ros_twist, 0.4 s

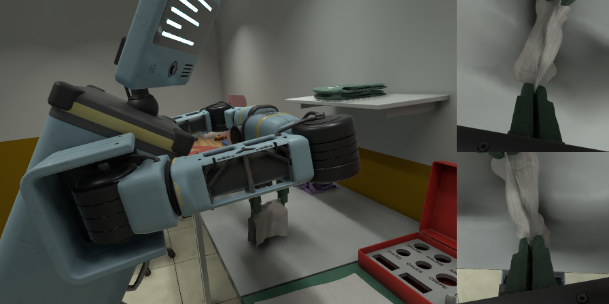R 387 11 117, 4 2 -100, 27 -96 0, 3. L 484 39 115, -6 -2 -100, -28 96 0, 3. Base. Camera 134 -691 466, 25 94 -24, 95 -28 -10

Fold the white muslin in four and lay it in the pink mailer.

right_twist: {linear: {x: 0.020, y: 0.001, z: 0.103}, angular: {x: -0.04, y: -0.07, z: 0.62}}
right_gripper: {position: 0.000}
left_twist: {linear: {x: -0.007, y: 0.060, z: 0.103}, angular: {x: -0.08, y: -0.02, z: 0.63}}
left_gripper: {position: 0.005}
cmd_vel: {linear: {x: 0.000, y: 0.000}, angular: {z: 0.000}}
